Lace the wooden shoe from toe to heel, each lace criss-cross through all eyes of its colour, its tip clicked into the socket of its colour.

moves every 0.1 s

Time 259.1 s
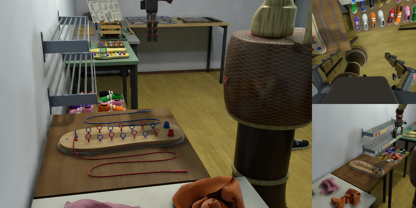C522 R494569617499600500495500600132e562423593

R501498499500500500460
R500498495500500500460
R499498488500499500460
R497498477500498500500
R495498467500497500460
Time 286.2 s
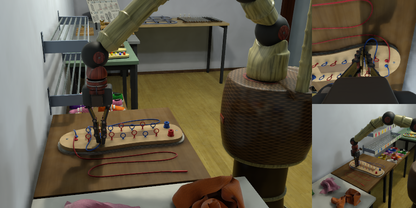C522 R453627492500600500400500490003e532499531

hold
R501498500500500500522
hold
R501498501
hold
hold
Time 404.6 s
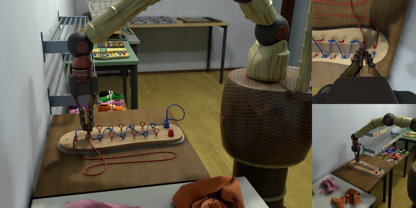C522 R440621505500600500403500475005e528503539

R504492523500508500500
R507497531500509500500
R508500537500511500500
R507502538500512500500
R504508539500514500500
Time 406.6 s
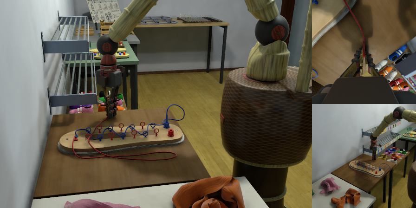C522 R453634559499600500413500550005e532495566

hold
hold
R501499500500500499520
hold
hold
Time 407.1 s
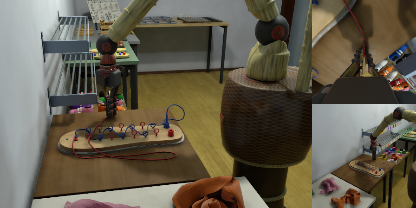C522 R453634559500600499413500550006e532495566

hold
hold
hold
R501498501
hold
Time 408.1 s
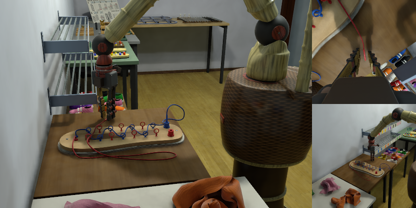C522 R449633552500600500413500550026e530496563

R490498481
R494498490
R498498496500500501500
hold
hold
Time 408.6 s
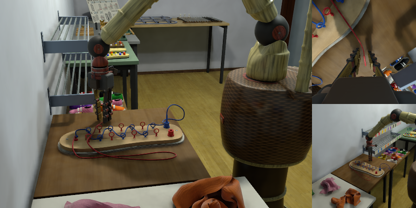C522 R447633548500600500413500550026e529498560

hold
hold
hold
hold
hold
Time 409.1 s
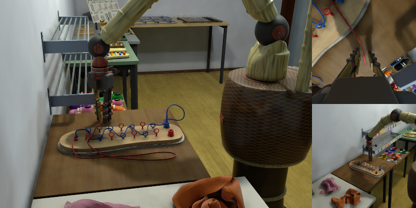C522 R447633548500600500413500550026e529498560

hold
R501500501500497500500
R501503501500495500500
R502504501500494500500
R502503501500494500500
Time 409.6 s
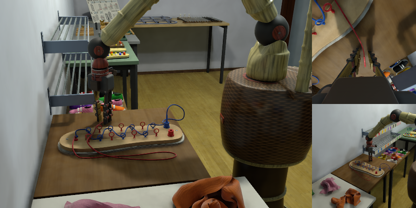C522 R447635548500600500410500544026e528499560

R501501501
hold
hold
hold
hold
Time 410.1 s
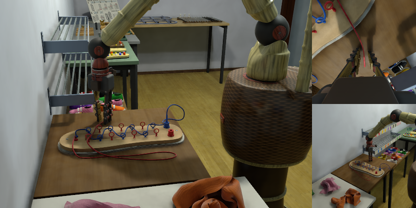C522 R447635548500600500409500542026e528500560

R501501501499500500490
R501501501499500500490
R502501501500500500474
hold
hold
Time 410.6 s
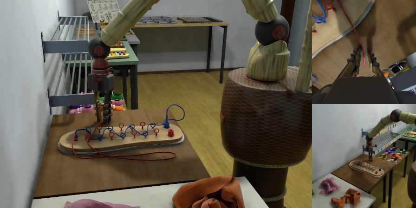C522 R447635548500600500409499542020e528499560

hold
R502500501
hold
hold
hold
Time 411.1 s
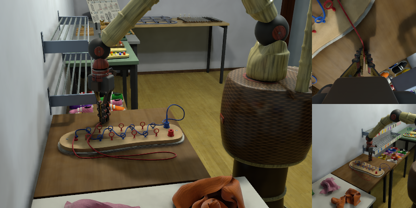C522 R447635548500600500409500542003e528500560

R501497501
R501491501
R500484501500501500500
R500481500500505500500
R501483499500510500500
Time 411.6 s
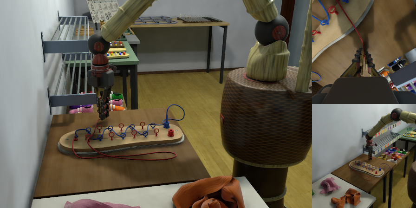C522 R447630548500600500411500546003e530497560

R500488498500520500500
R499492497500529500500
R499496495500538500500
R499496494500544500500
R499494494500547500500
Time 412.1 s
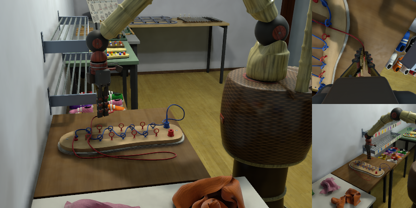C522 R446627546500600500452500588003e530496559

R499493495500548500500
R498493494500548500500
R498494494500548500500
R499495494500548500500
R500495494500548500500
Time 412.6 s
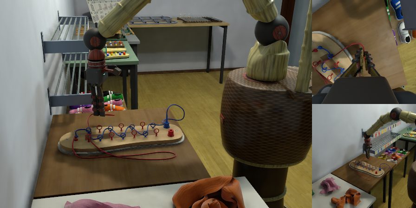C522 R445625542500600500532500595003e530495558

R500495493500548501500
R500495491500548501500
R501497486500547500500
R501498482500546500500
R502499480500541500500
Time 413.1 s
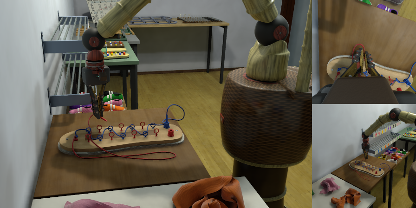C522 R445624535500600500591500542003e530496555

R502498482500535500500
R503498487500526500500
R502498492500517500500
R502499496499509500500
hold
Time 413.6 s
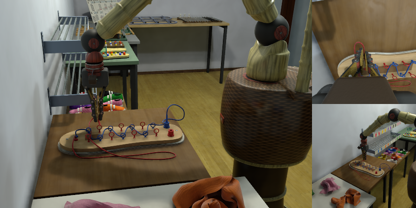C522 R445625530500600500600500509003e530496552

hold
hold
hold
R501499497501501500500
R501500493501502500500
R502500489
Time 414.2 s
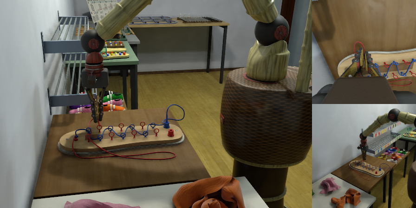C522 R445625528500600500600500508003e530497551

R504500487
R505499486
R506499486
R505499488
R504499490
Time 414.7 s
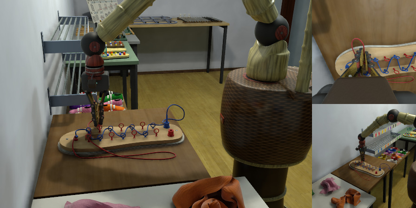C522 R447626521500600501600500507003e531497547

R502498494
hold
R501498501
hold
hold
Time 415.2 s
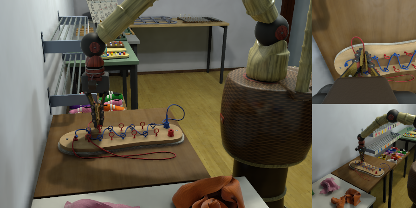C522 R447626520500600500600500507003e531497546

hold
R501498501500500500522
hold
Re500509500
hold
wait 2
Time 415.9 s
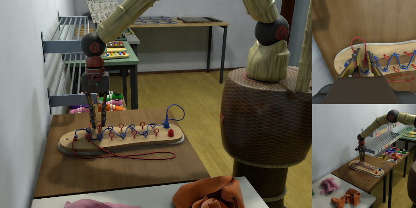C522 R448626520500600500600500507022e531498546

hold
hold
R501497500500498500500
R502494499500494500500
R502493496499492500500
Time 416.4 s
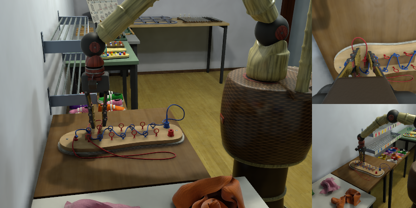C522 R448625519500600500599500511025e531498546

R503494492499493501500
R504497486
R506498477500498500500
R506498475
R505498479
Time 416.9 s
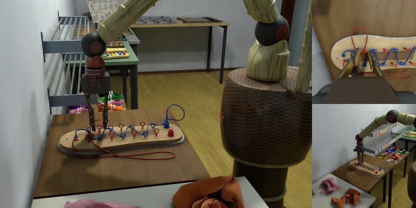C522 R449624510500600500598500518025e532498542

R504498488
hold
hold
hold
hold
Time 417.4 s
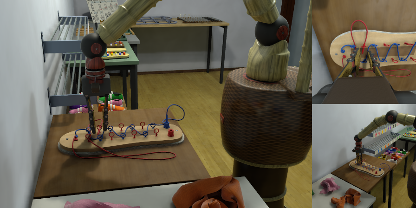C522 R450624507500600500598500518025e533498540

hold
hold
hold
hold
hold
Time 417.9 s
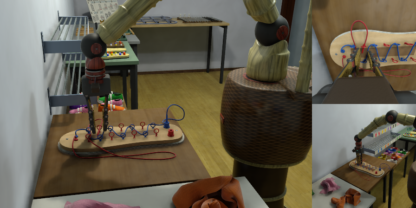C522 R450624507500600500598500518025e533498540

R500499500500506500488
R499500500500512500500
R498500499500517500500
R497501500500517500500
R498502500500513501500
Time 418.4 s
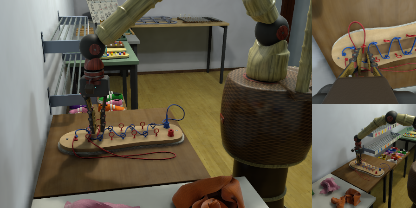C522 R449625507500600500600500498013e532499540

R499505501500508501500
R501506500
R501508501500501500500
R501505501
hold
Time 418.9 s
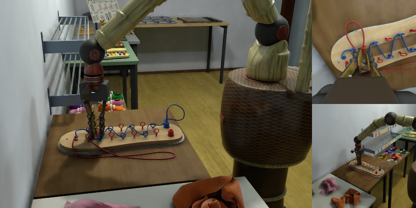C522 R448629506500600500600500491013e531502539

hold
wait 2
R501499501500500500494
R501498501500500500494
R501498501500500500494
hold
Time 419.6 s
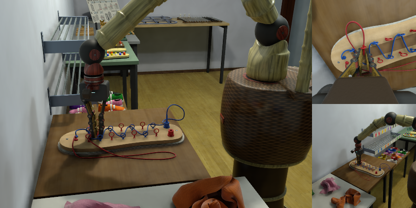C522 R448629507500600500600500491006e531502539

R501499501500500500495
hold
hold
hold
R501495499500498500500
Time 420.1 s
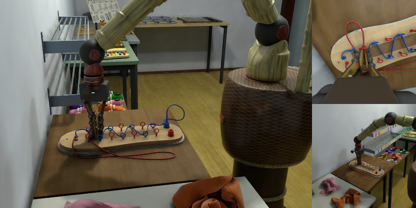C522 R448629507500600500600500491005e531502539

R502489497500495500500
R503483495500491500500
R504478494500489500500
R505476492500489500500
R506481490500491501500
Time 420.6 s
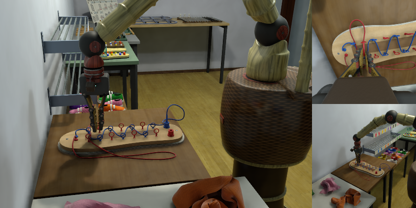C522 R450621503500600500600500507006e533498539

R511491485500490500500
R516496477500489500500
R520499471500488500500
R521502469500488500500
R518507468500487499500
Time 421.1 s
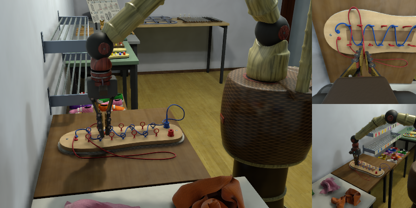C522 R458621490499600501597500526005e537496533

R515513464499485499500
R515518460499483500500
R518516457499483500500
R521511456500483500500
R524508456500483500500
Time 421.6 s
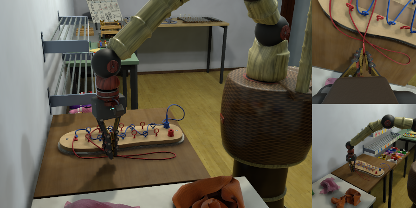C522 R466629469500600501585499553005e539503521

R524506458499484501500
R522505462499485500500
R518503469499488500500
R513503477499491500500
R508504487499494500500
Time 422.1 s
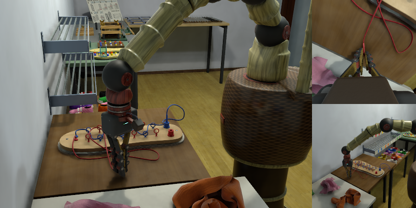C522 R474632452500600501572500570005e543508511

R504506497
R502507502
R501504503
hold
hold
hold
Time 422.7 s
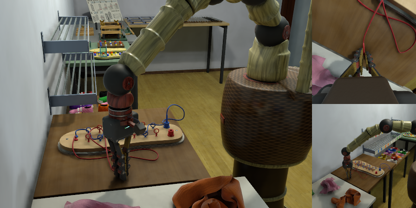C522 R475634452500600500571500571005e543509510

R501499502500500500520
hold
hold
hold
hold
hold
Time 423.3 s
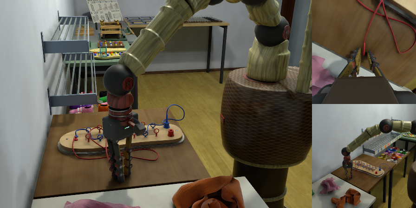C522 R475634452500600500571500571026e543509510

hold
hold
R499497503
R494494507
R488493514
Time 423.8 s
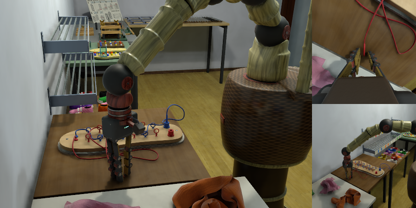C522 R474634453500600500571500571026e542509511

R482495520
R481498521
R484498517
R490497510
R497497505
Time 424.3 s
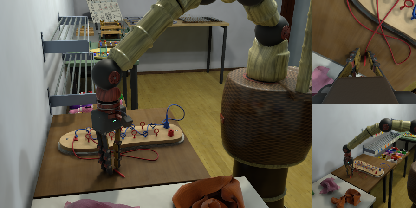C522 R466633461500600500571500571026e538509515

R501498502
hold
hold
hold
hold
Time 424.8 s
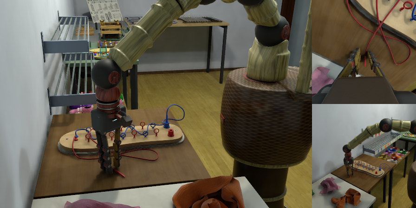C522 R466633461500600500571500571026e538509515

hold
hold
hold
R503498502500504500500
R505499502500508500500
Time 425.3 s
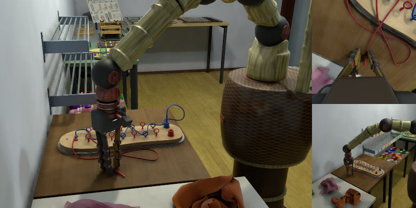C522 R466633461500600500572500570026e538509515

R505502502500507500500
R503505501
R501505502500501500500
Re499512500
hold
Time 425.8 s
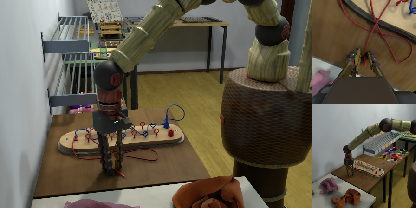C522 R467635461500600500576500565026e539510515

hold
hold
hold
R502502502
R502502502500500500490
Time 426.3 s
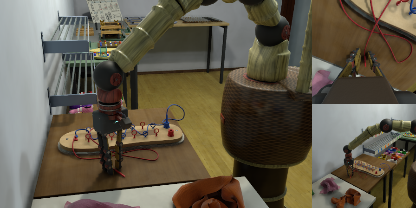C522 R467635461500600500576500565026e539510515

R502502502500500500490
R502502502500500500490
hold
R502502502500500499476
hold
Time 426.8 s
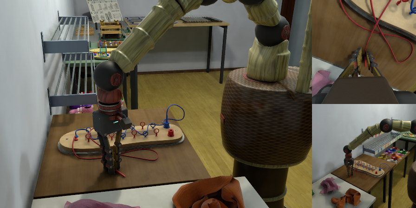C522 R466635461500600500576501565011e539510515

hold
hold
hold
hold
R501498502
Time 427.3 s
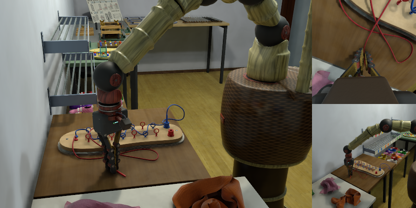C522 R467635461500600500576500565003e539510516

R501493502
R501486502500499500500
R501481502500496501500
R502481503500491500500
R501487504500482500500
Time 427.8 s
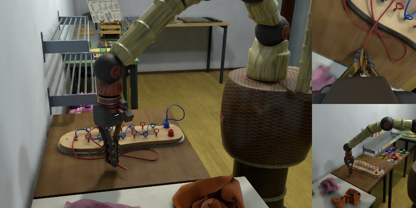C522 R467629462500600500571500571003e540507517

R500491506500472500500
R501495509500463500500
R502494510500458500500
R502494511500455500500
R501494511500454500500
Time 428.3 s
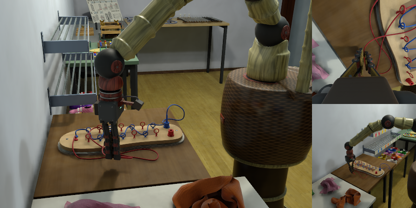C522 R467627466500600500510500599003e541503519

R501494511500453499500
R501494511500453499500
R501494510500453500500
R502494510500453500500
R502494512500453500500
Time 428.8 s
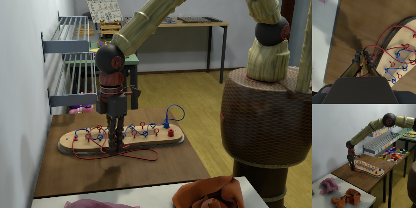C522 R467625471500600500435500576003e541500521

R500494514500454500500
R498496518499454500500
R496498521500455499500
R495499521500460500500
R495498518500467500500
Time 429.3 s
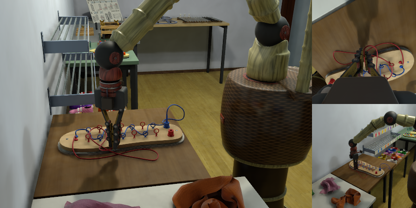C522 R465625480500600500401500512003e540498526

R498499514500476500500
R500499510500484500500
R500499505500491500500
Re499508499
R501498501
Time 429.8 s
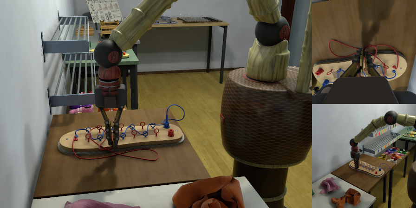C522 R465625483500600500400500491003e540497528

hold
hold
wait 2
R499498505
R498498510
R498499514
